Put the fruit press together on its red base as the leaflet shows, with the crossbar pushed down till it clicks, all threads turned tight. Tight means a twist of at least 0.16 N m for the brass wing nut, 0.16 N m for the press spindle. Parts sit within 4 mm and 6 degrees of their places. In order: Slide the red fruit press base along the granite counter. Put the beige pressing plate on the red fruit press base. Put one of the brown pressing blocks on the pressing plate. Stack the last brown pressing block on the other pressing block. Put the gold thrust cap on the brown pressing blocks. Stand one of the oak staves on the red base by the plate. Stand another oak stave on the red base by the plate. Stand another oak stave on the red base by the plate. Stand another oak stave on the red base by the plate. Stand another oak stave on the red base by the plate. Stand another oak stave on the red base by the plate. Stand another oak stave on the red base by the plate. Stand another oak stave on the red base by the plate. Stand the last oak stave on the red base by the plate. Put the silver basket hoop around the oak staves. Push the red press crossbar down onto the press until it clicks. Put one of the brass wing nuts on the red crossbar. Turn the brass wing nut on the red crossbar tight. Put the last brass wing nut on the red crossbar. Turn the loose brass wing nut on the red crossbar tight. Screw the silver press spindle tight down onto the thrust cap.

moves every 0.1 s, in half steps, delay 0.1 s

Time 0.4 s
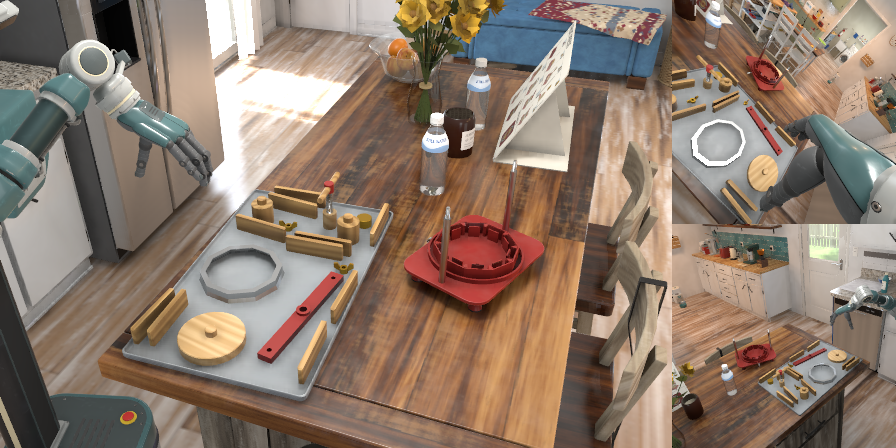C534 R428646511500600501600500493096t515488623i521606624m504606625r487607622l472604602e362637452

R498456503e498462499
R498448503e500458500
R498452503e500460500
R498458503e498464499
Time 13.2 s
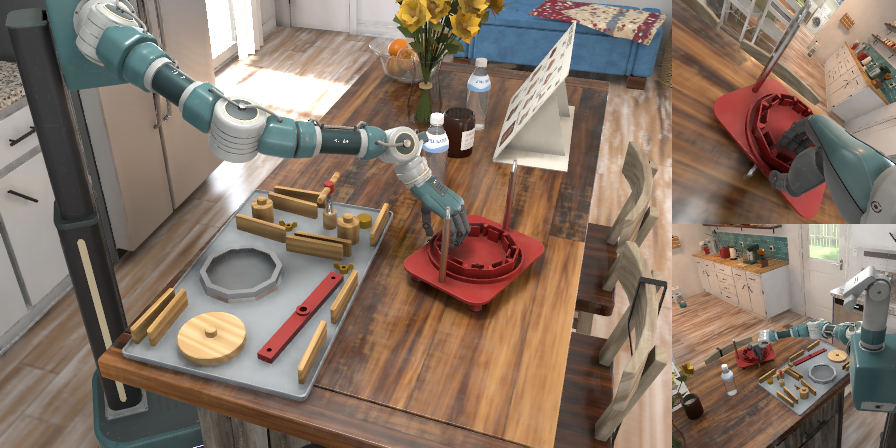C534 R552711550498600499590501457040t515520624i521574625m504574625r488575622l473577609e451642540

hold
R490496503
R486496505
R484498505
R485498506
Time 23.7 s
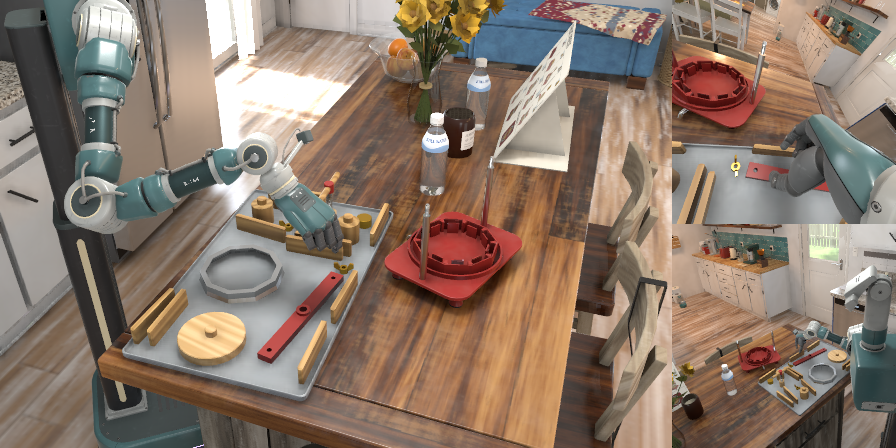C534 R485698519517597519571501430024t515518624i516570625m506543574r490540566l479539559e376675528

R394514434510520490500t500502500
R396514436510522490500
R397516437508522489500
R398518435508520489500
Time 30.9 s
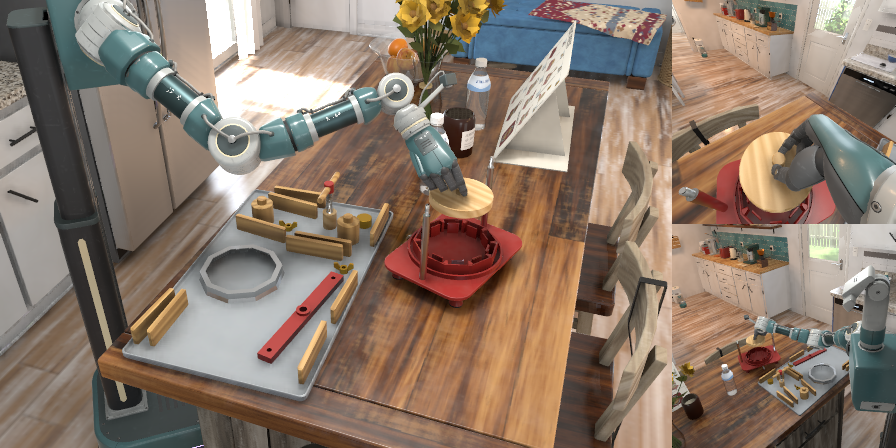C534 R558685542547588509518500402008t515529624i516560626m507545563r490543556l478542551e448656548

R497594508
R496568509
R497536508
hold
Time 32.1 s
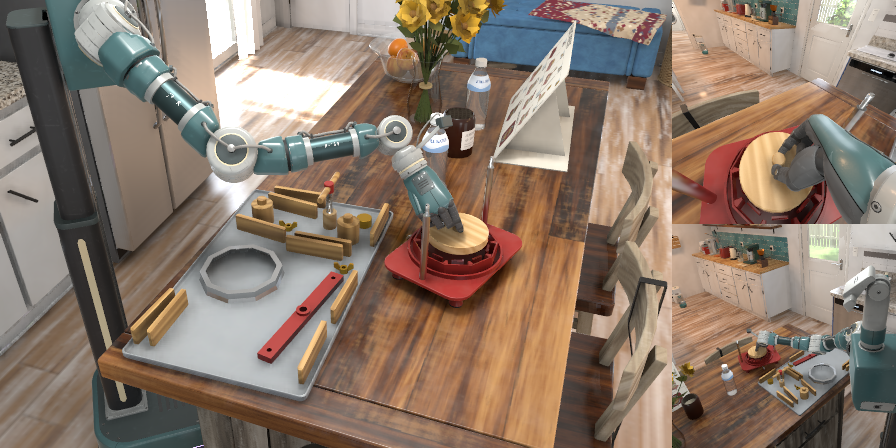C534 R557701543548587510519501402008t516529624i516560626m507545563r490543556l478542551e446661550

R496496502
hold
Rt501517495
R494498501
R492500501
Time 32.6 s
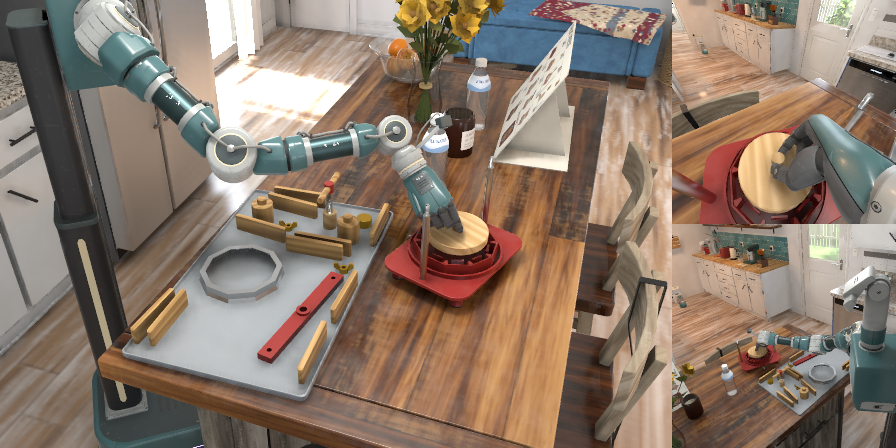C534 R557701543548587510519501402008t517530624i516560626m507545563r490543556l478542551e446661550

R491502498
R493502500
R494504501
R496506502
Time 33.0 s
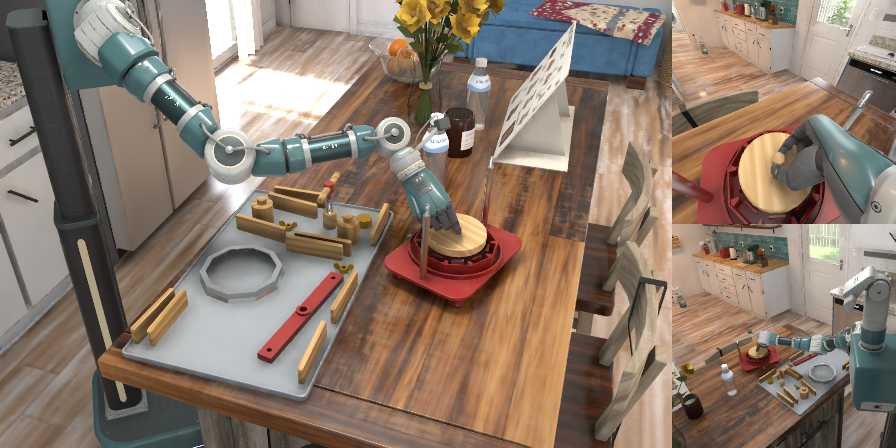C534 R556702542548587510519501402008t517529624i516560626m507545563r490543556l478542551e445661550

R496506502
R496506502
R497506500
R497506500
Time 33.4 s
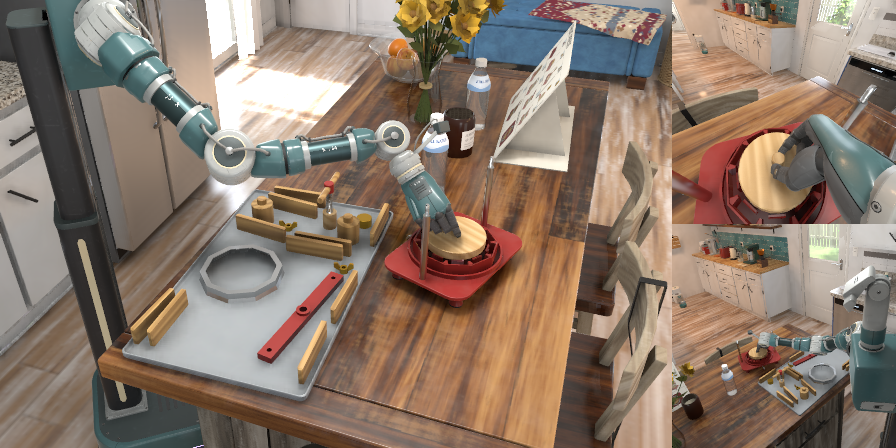C534 R556704543548587510519501402008t517529624i516560626m507545563r490543556l478542551e445662550

R496506502
R496506502
R496506502
R497506500
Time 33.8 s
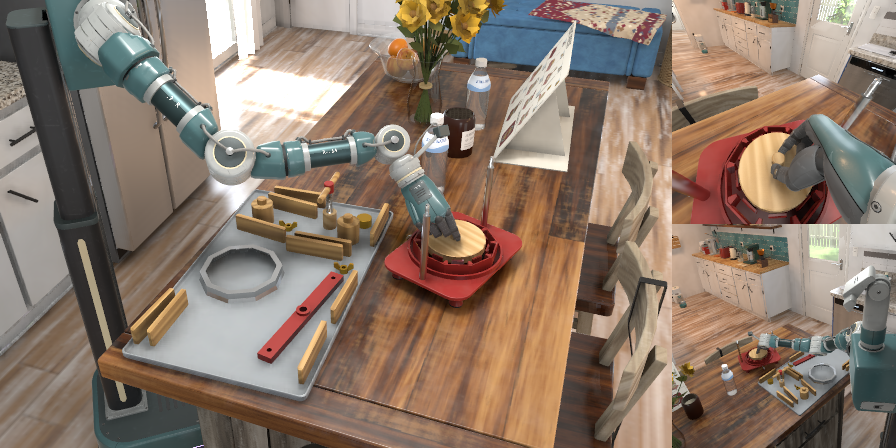C534 R556706543548587510519501402008t517529624i516560626m507545563r490543556l478542551e445662551

R496508499t500518494
R496506502
R496506502
R496506502
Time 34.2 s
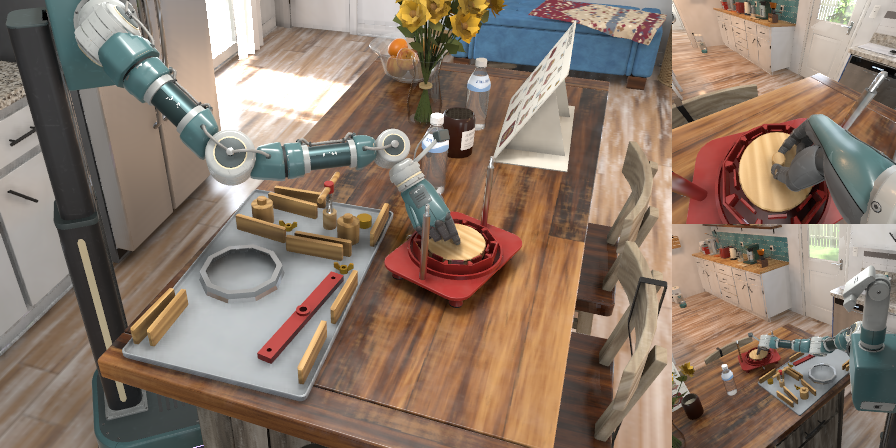C534 R556708542548587510519500402008t515530624i516560626m507545563r490543556l478542551e445663551

hold
hold
hold
Rt501510498i501490497
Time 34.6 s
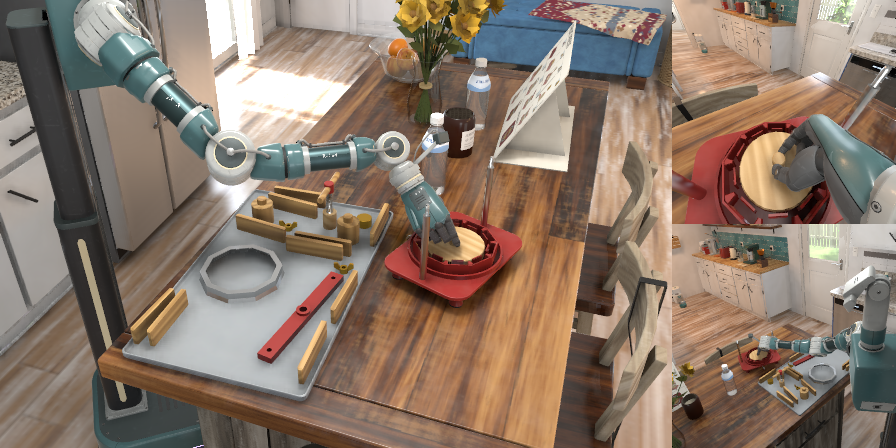C534 R556709543548587510519500402008t515530624i516560626m507545563r490543556l478542551e445663552

Rt500501500i500499500
Rt500499500i500501500
R496492502t500499500i500502500
R496476502t500499500i500502500
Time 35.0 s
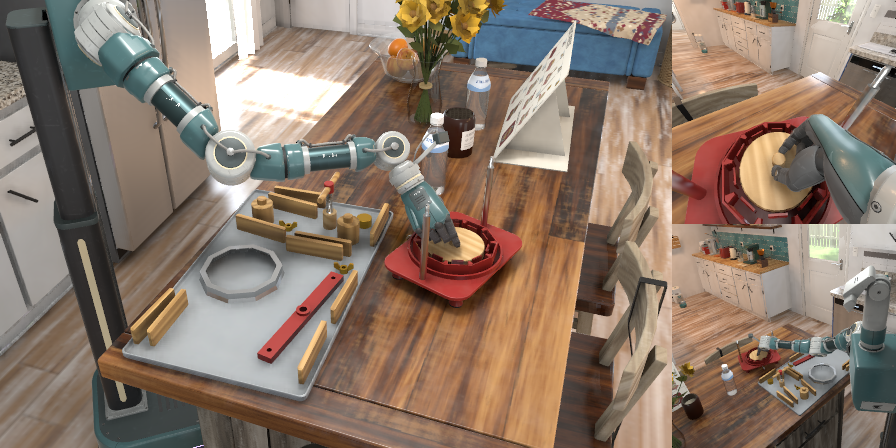C534 R556709543548587510519500402011t514527625i516562626m507545563r490543556l478542551e445663552

R492462504499498502500t501498500i500502500
R465456516497486510500t501493500i500509500m500500502r500499502l500499501e484492465
R434458530494474518500t501490500i500512499m500499507r500498506l501498505e464496442
R410468539490464523500t500493500i500510499m500499505r500499504l500499503
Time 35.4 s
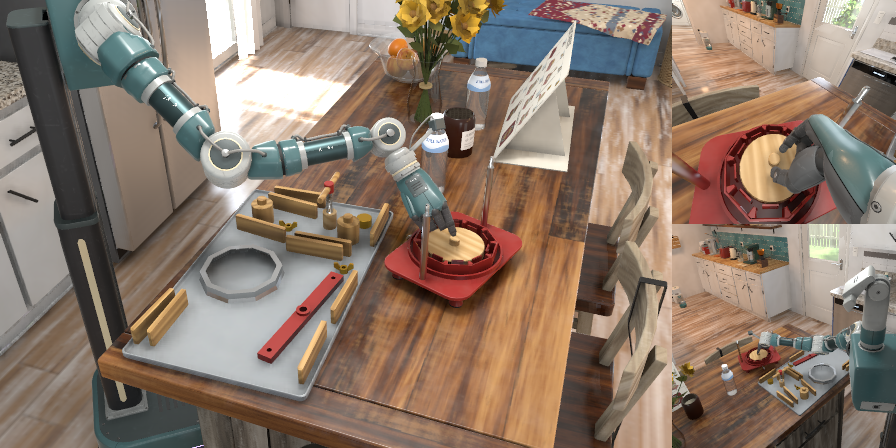C534 R549701546541591512528500404020t515522625i516570626m507545565r490542558l478541553e441662544

R399480546488458526500t500497500m500500506r501497504l501498505
R398488551487456528500i500501500m500500506r501498504l501499504
R399494554485454526500
R396500554482454527500r500500502
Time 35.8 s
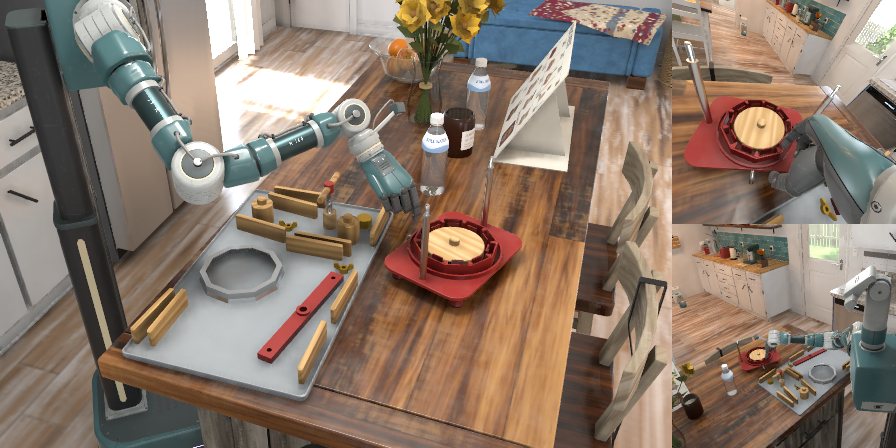C534 R527698556520597512557499418026t515519625i515575625m507544573r491539564l479539558e430660531

R397504552481456525500r499500502l500500501e468474456
R405510549481460521500l500500501
R419516541482466517500r500501501
R443522529488476513500r500501501
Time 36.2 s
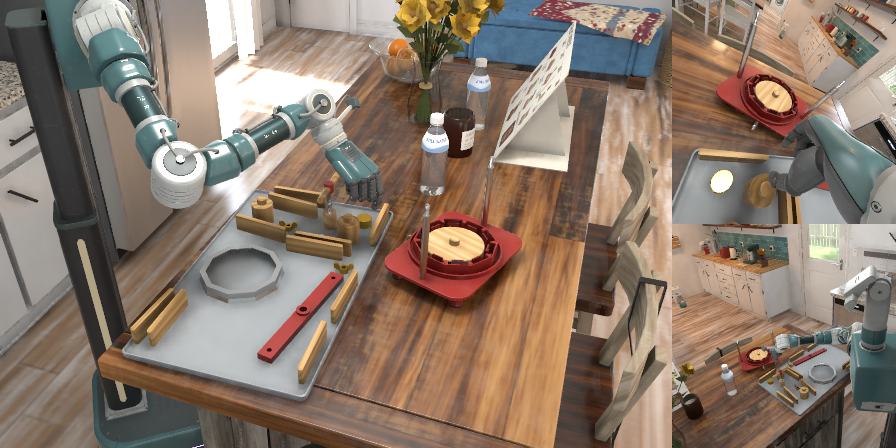C534 R507699565503600501578498438025t515519625i516574625m507544574r490539565l479539559e424656524

R467520517492486507500
R484512511498494503500
hold
hold
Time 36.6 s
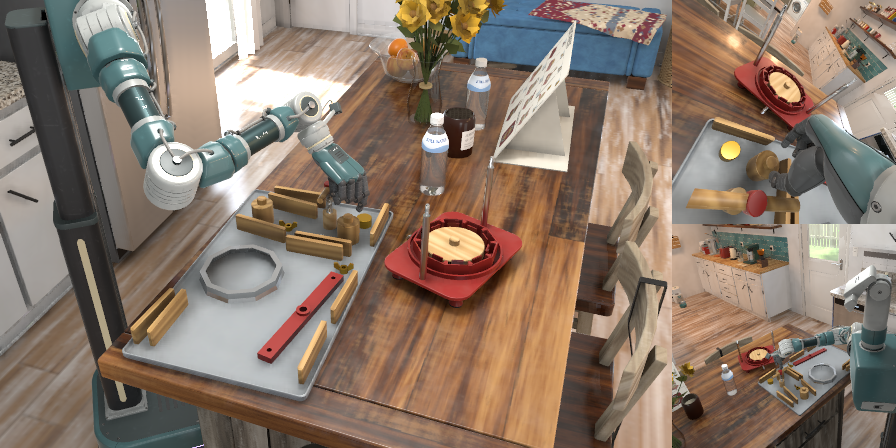C534 R503702567499600498582499443025t515519625i516574625m507544574r490540566l479539559e423657523

hold
R497510500502500501500
R496522499503498502500
R496526499
R497524500
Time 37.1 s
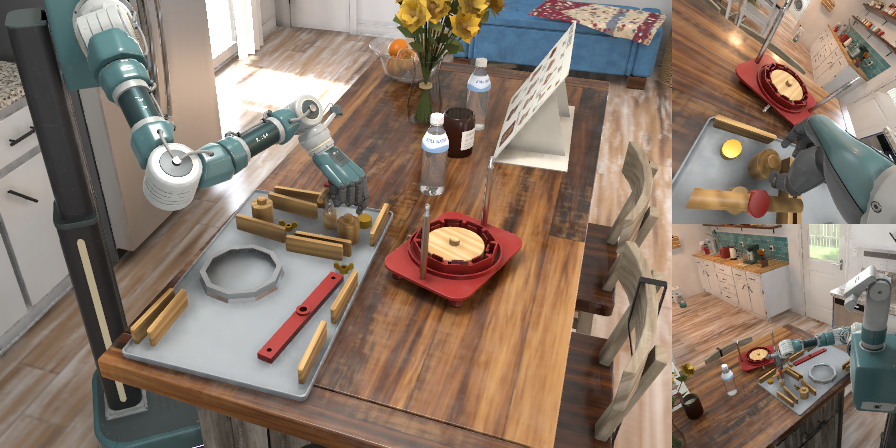C534 R503706567498600499583501444025t515519625i516574625m507544574r490540566l479539559e422657523

R498522503
R498516503
hold
R497500500
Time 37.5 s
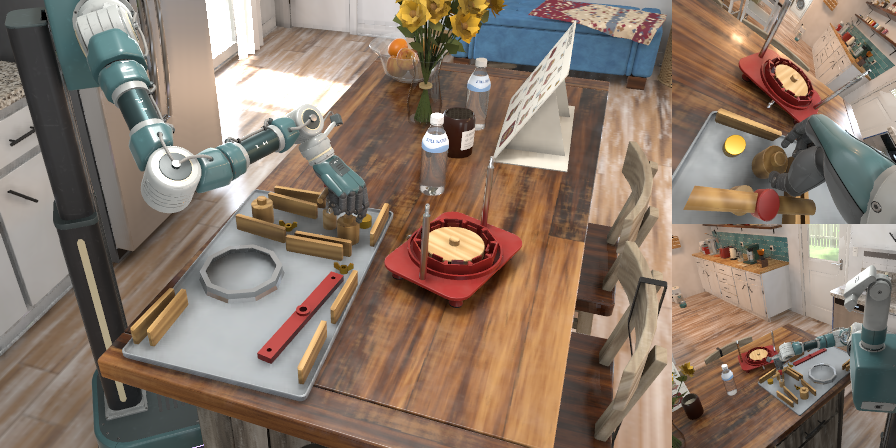C534 R503710567498600500583501444025t515519625i516574625m507544574r490540566l479539559e421659524

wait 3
Rt500504500i500498500
Rt500506500i500495500
hold
Rt500505500i500495500
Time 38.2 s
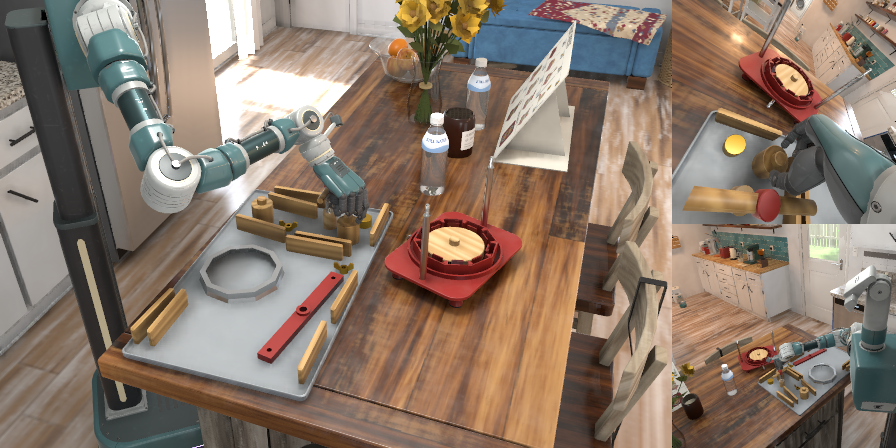C534 R503710567498600499583501444020t515523625i516571625m507544574r490540566l479539559e421659524

Rt500505500i500495500
Rt500505500
Rt500505500i500495500
Rt500505500i500495500
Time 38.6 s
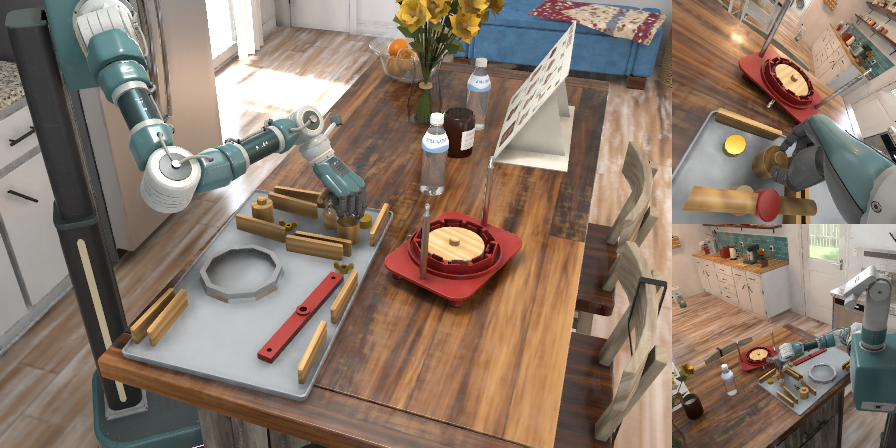C534 R503710567498600499583501444012t515528625i516566625m507544574r490540566l479539559e421659524

Rt500505500i500495500
Rt500503499i500498499
Rt500508497i501492497m500500499r500500499l500500499
Rt501514495i502486495m500500497r500500497l501500497
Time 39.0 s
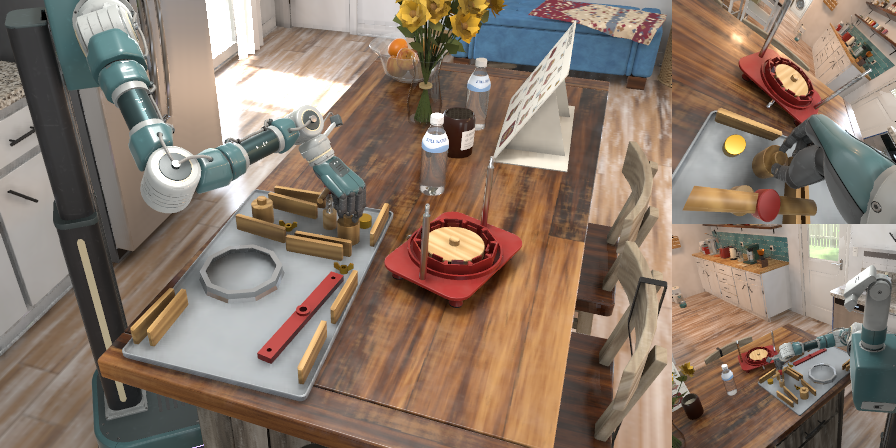C534 R503710567498600499583501444009t515530625i515564626m507544574r490540566l479539559e422659524

R497496500t501516495i502485495
R496476502m500500497r500500497
R499452502m500500497r500500497l501500497
R518428493m500500497
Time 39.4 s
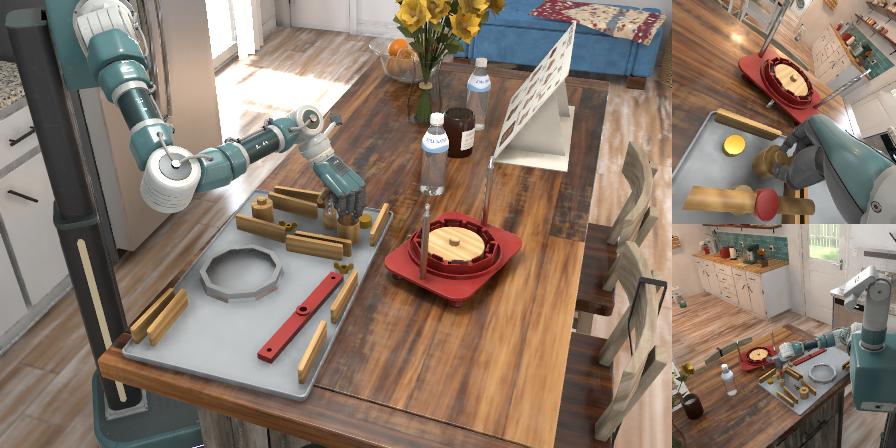C534 R503707567498600500583501444007t515532624i515563625m507544570r490540563l479539557e422657523

R541416483m500500497r500500497
R571426469m500500497r500501497l500500498e543474510
R594444459e550480520
R608462454m500500497r500501498l500501498e555488534
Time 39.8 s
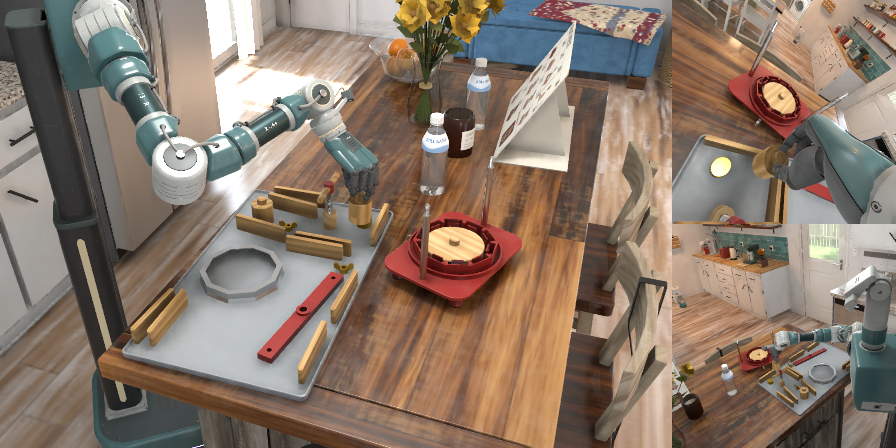C534 R515691562498600500583502444007t515532624i515563625m507544567r490540559l479539554e431653526

R609474452
R610484451m500500497r500501498
R610492451
R604502456m500501498l500501499
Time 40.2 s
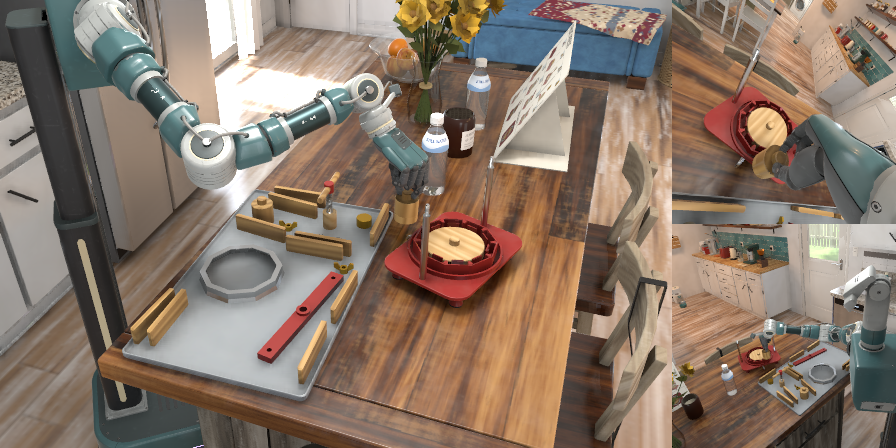C534 R539687551497600501583503444007t515532624i515563625m507544564r490541557l479540552e444650537

R590510461498502496500r499501499
R561518473
R534520485
R512512494
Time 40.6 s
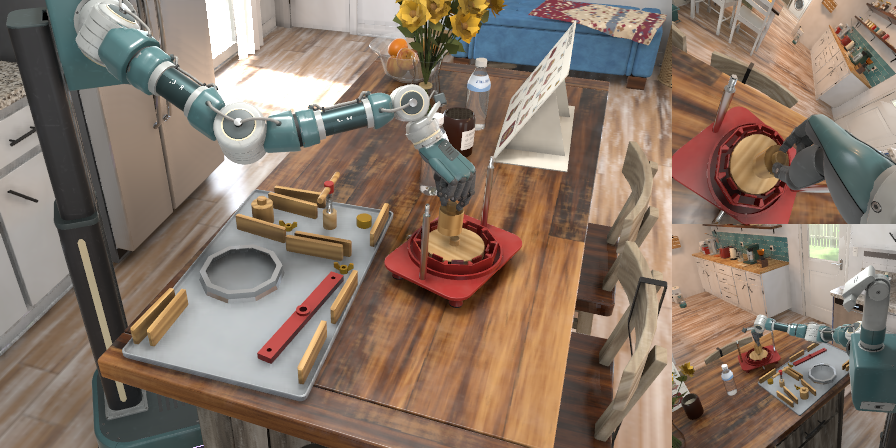C534 R557690544497600501583503444007t515532624i515563625m507545562r490542556l478541551e454646548

hold
hold
hold
hold
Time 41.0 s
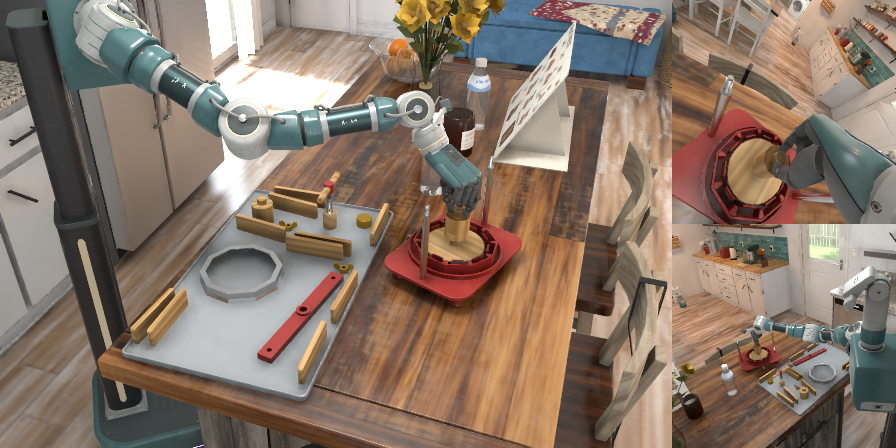C534 R558691543498600500582502443007t515532624i515563625m507545562r490542556l478541551e454646549

hold
R496500502
R496500502
R496502502
R495502504
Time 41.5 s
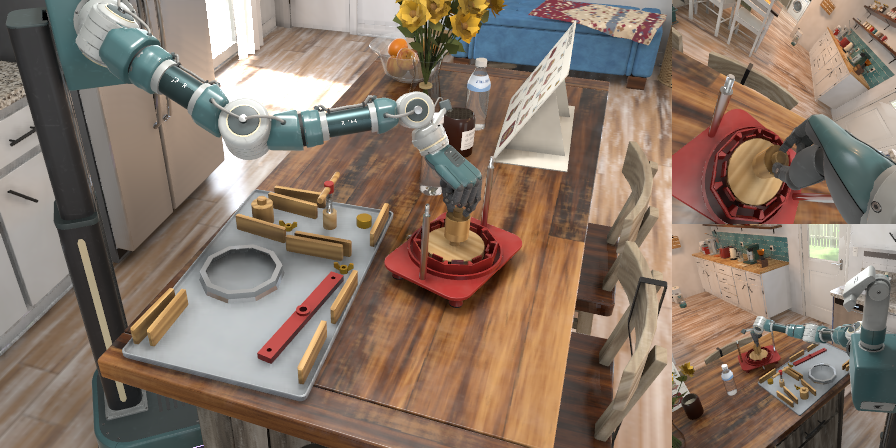C534 R558692543498600500582502443007t515532624i515563625m507545562r490542556l478541551e454646549

R495504504
R496506502
R496508502
R496508502
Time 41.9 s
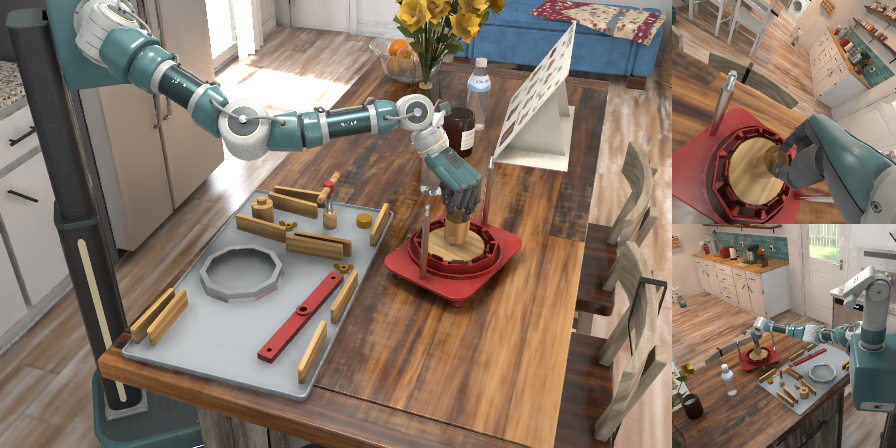C534 R558693544498600500583502444007t515532624i515563625m507545562r490542556l478541551e454647549

R494508501
R494508501
R496508502
R496506502
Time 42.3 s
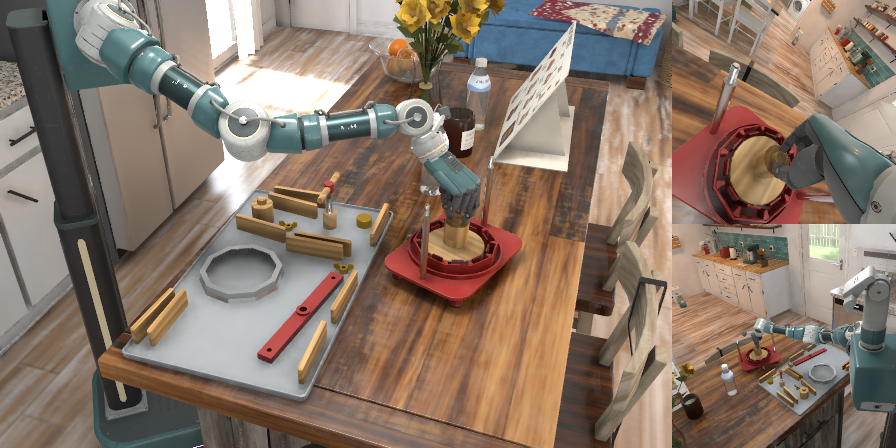C534 R558696544498600500582502444007t515532624i515563625m507545562r490542556l478541551e454648550

R496504502
hold
hold
Rt501507498i501493498
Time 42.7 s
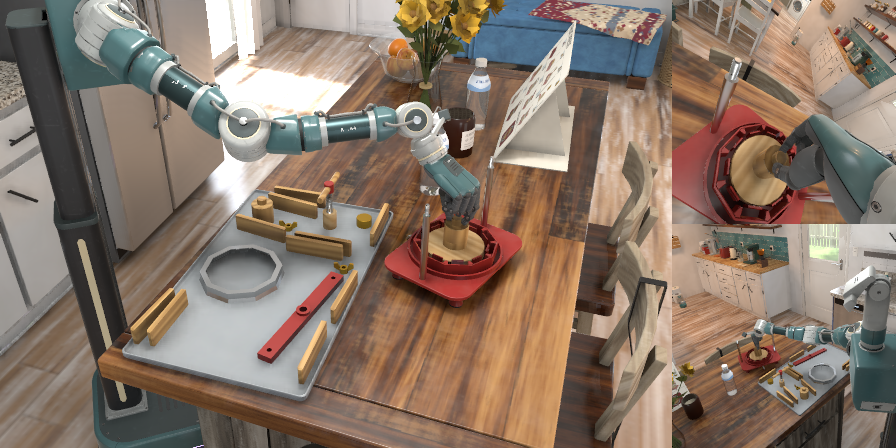C534 R558697544498600500582501443007t515532624i515563625m507545562r490542556l478541551e454648550

R497498500t501500500i500500501
R497496500t500499500i500501500
R496492502t500499500i500502500
R496476502t500498500i500502499
R490458503500496500500t500498500i500503500
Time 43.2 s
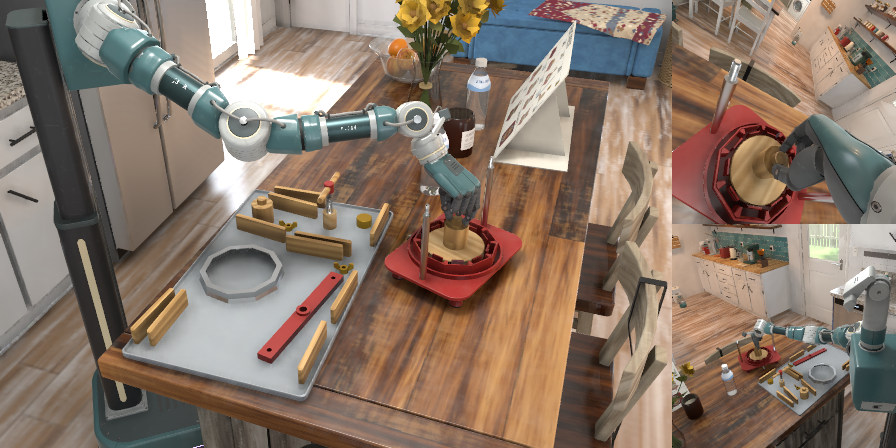C534 R558695544498600500582502444011t515529624i515565625m507545562r490542556l478541551e454647549

R469448511499478502500t500491500i500509500m500499504r500500503l500499502
R445450523496456502500t500491500i500508500m500498507r500499504l500498505
R428462528494442501500m499499508r501497505e445500420
R422476533494436501500i500502500m499499507r500499506
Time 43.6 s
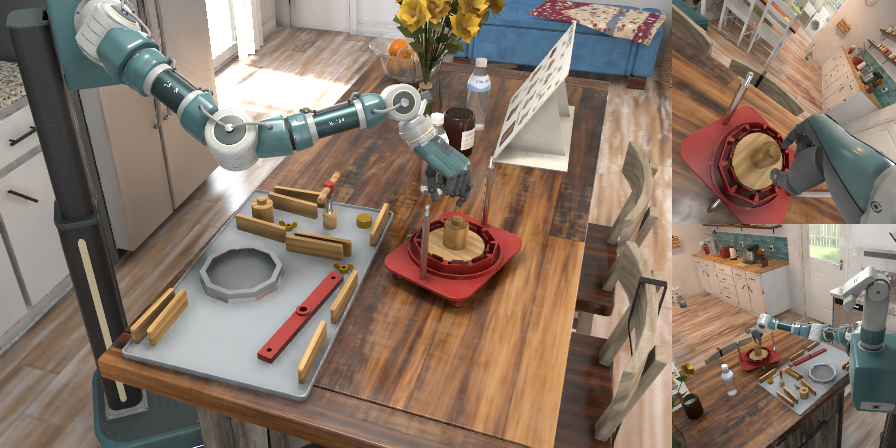C534 R548685547498600497595501468023t515521624i515574625m507543568r490541560l478539555e445647536

R419486537493436502500m499500505l501500502
R421490538494434501500r500501503
R422494536496434502500m500500502r500500502l501500502
R422496533494434501500r500500502l500500502
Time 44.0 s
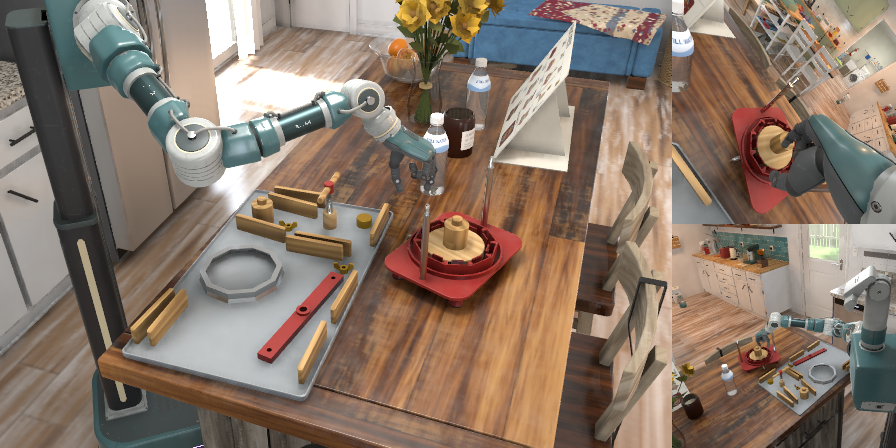C534 R532683554500600492599501516024t515520624i515574625m506543573r490541565l479539557e432644521

R419500534496434499500
R419502534496434499500l500500501
R422502533496434499500
R422504533497436498500
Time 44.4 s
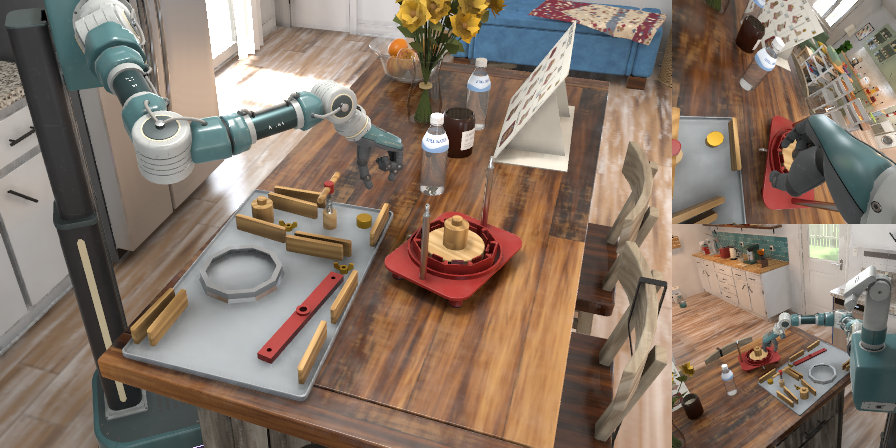C534 R516683561506599489579502561024t515520624i515574625m506543574r490540566l479539559e422634512

R422504533497436498500
R420506532497434498500
R421508531498434496500
R421510531498436496500
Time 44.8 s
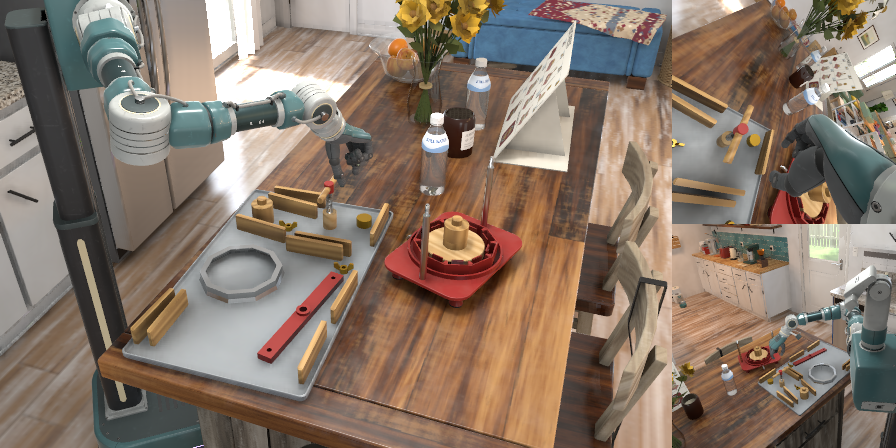C534 R499684567514599491541502591024t515520624i515574625m506543574r490540566l479539559e417621507

R421512531498436496500
R423512532499434494500
R424514530499434494500
R423516529501436496500
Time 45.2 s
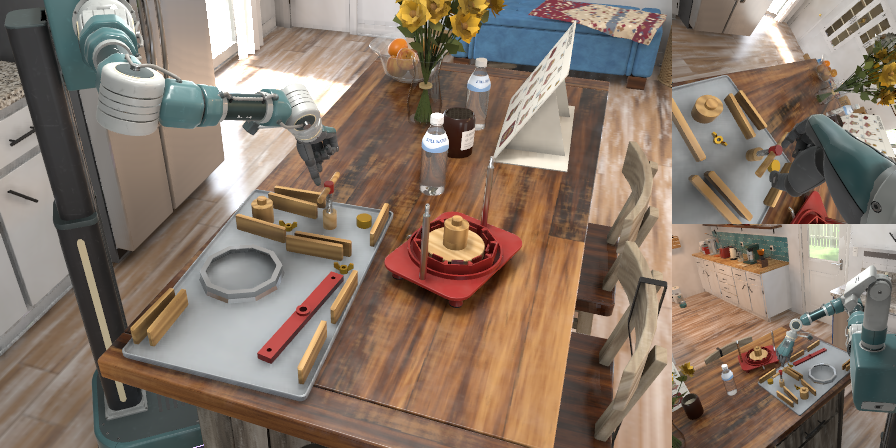C534 R483687574520598499493503600024t515520624i515574625m506543574r490540566l479539559e416610506

R423518529501436496500
R423520529501434496500
R424524530501434496500
R427528530502436497500
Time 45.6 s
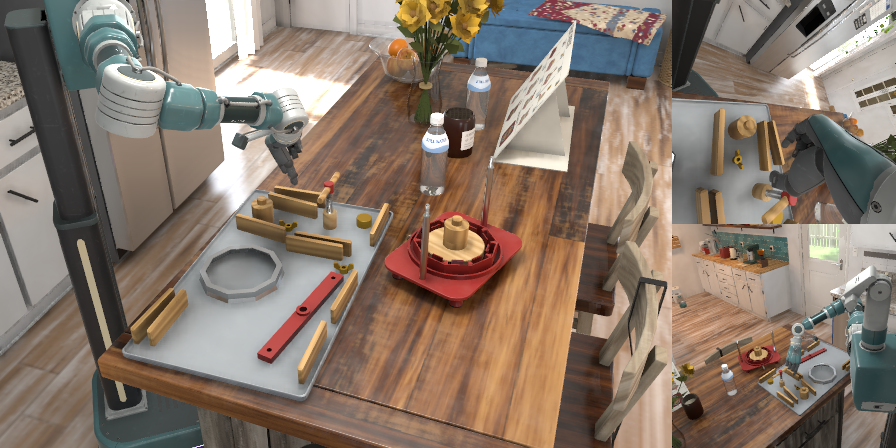C534 R467691581522597511447503585024t515520624i515574625m506543574r490540566l479539559e416615506

R431534528502440497500
R439538524501448498500
R457538517501464498500
R476532509500480500500
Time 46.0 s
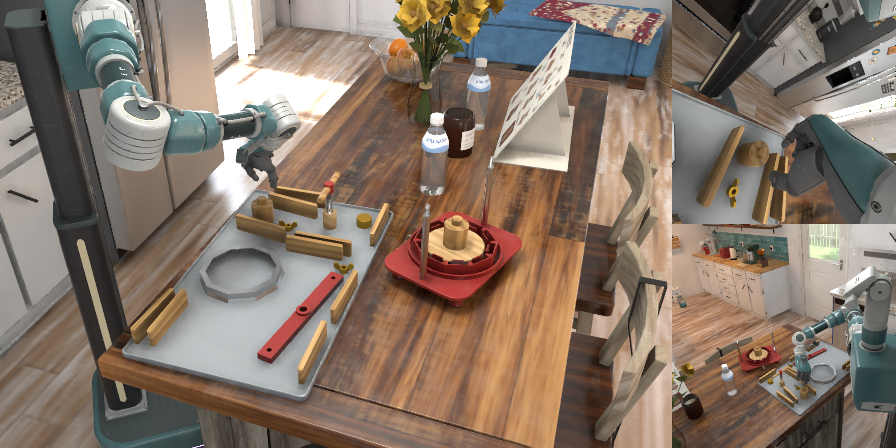C534 R454699586518596520419502559024t515520624i515574625m506543574r490540566l479539559e416629508

R489518504
hold
R496500502500500500500
hold
hold
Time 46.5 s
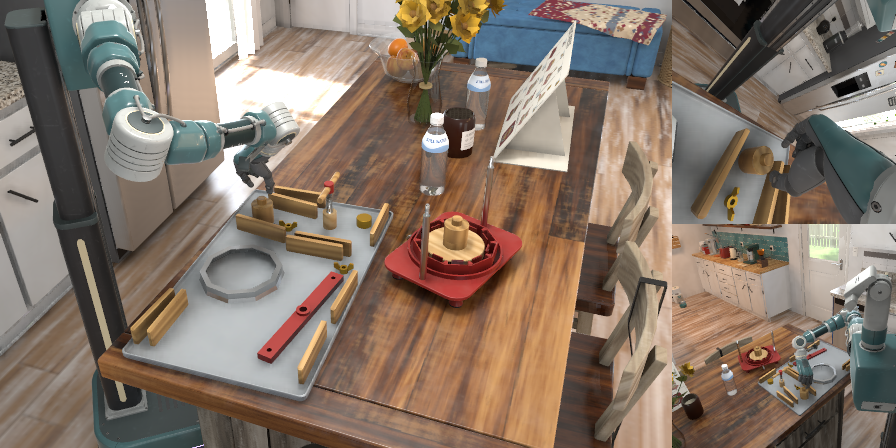C534 R453702586517596521417502556024t515520624i515574625m506543574r490540566l479539559e415632508

R499500502
hold
R499506502499500502500
R500514503500500507500
R499522504
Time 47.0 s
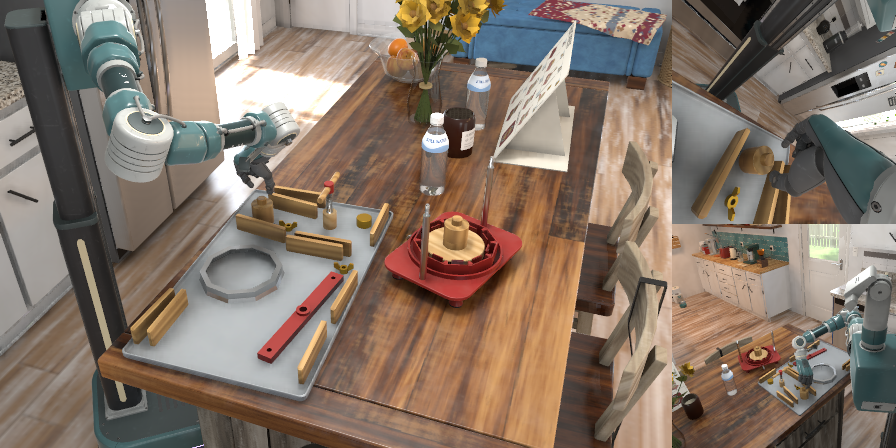C534 R453703586515597521417501556024t515520624i515574625m506543574r490540566l479539559e416635509

R500528503500500503500
R497526500
R496518502
R496510502
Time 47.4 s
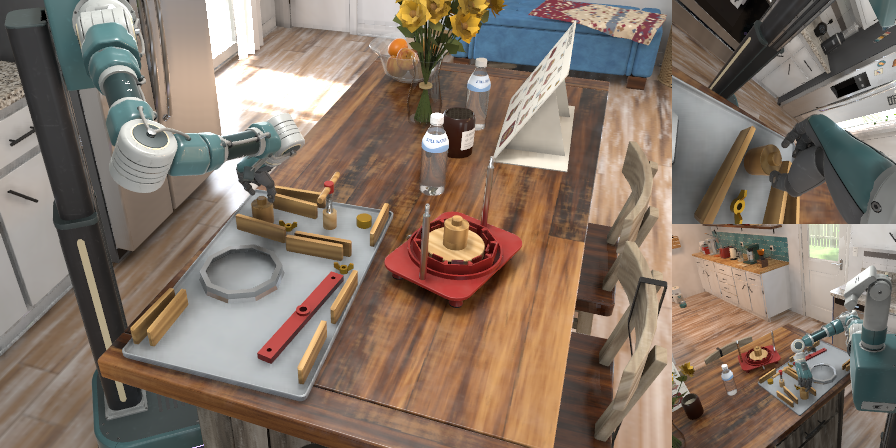C534 R453708586513597521417499556024t515520624i515574625m506543574r490540566l479539559e415640510

R499504502
hold
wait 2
Rt501505500i500496500
hold
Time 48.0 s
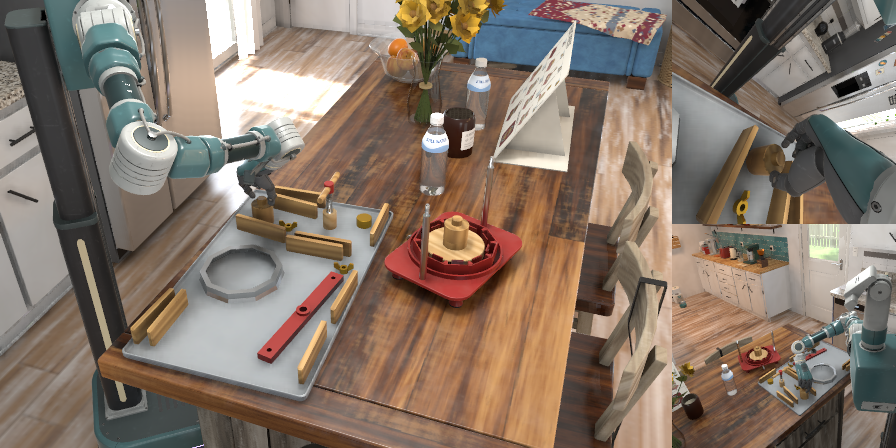C534 R453709586513597521417499556024t515520624i515574625m506543574r490540566l479539559e415640511

Ri500496500
Rt500504500i500496500
Rt500504500i500496500
Ri500496500
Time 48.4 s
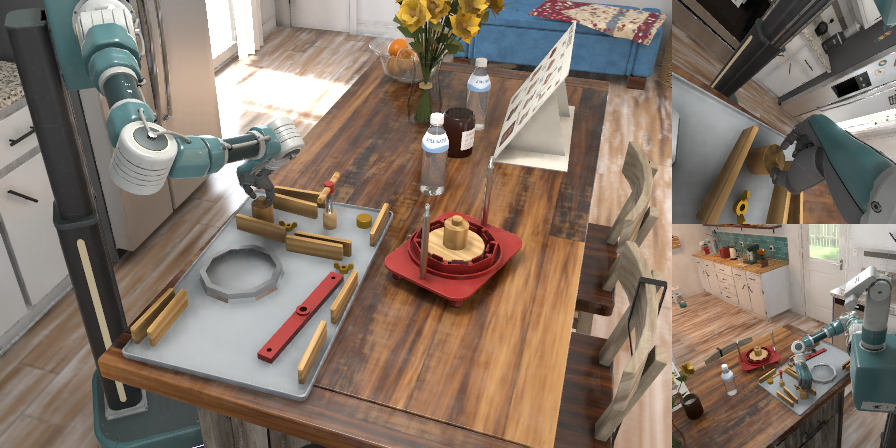C534 R453709586513597521417499556016t515525624i515570625m506543574r490540566l479539559e415640511

Rt500504500i500496500
Rt500504500i500496500
Rt500504500i500496500
Rt500504500i500496500
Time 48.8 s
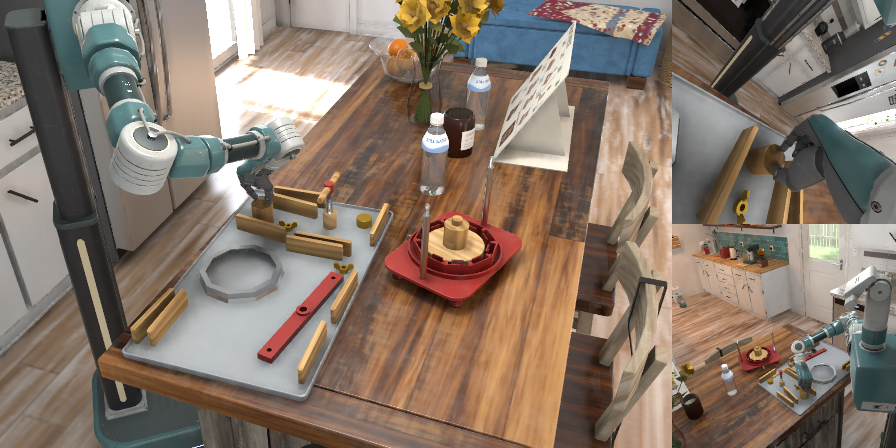C534 R453709586513597521417499556010t515530624i516565625m506543574r490540566l479539559e415640511

Rt500501500i500499500
Rt500506498i500494498m500500499r500500499
Rt501512496i502488496m500500497r500500497l501500497
Rt501515495i502485495
R498488503m500500497r500500497
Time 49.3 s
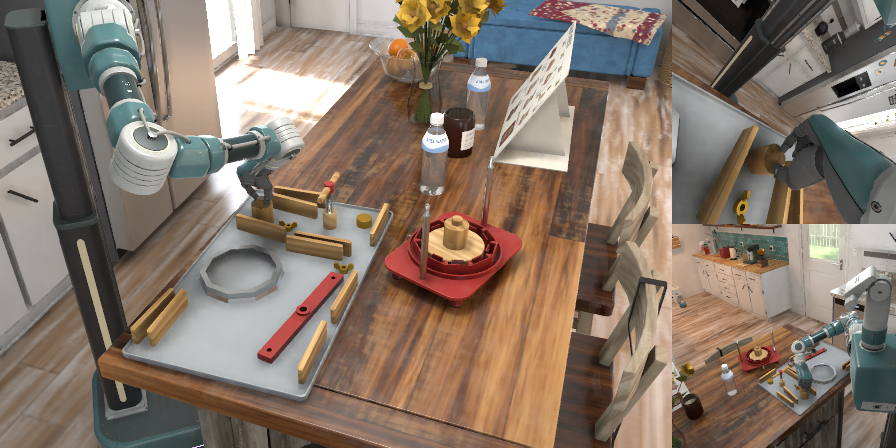C534 R453709586513597521417499556007t516531624i516563625m506543572r490541564l479539558e415640511

R499468502t501515495m500500497r500500497l501500498
R505442496500504500500m500500497l501500498
R515416494500512500500t501514496m500500497r500500497l500500498
R532406487500522500500m500500497r500500497l500500498
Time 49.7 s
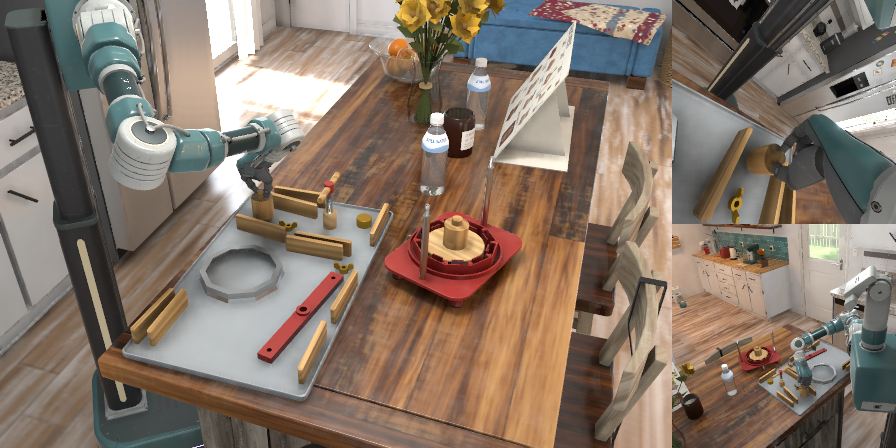C534 R455700586513597521419499558006t516532624i515563625m506543569r490540561l479539555e416632508

R556406480500534500500
R575416471502544501500m500500497r500501497l500501498
R587428468502552501500
R595440464500556500500
